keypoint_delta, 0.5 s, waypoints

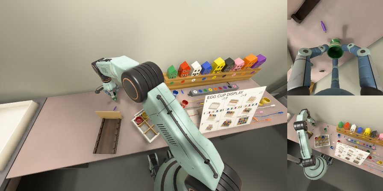R -233 579 443, 0 100 0, -38 0 93, 39, tips 0 -27 146, 24 13 146, -24 14 146. Base. Camera 685, 0 80 60, 100 0 0

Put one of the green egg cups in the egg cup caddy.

R651420465495500514506500487t500514495i481489491m520489491 B500500500
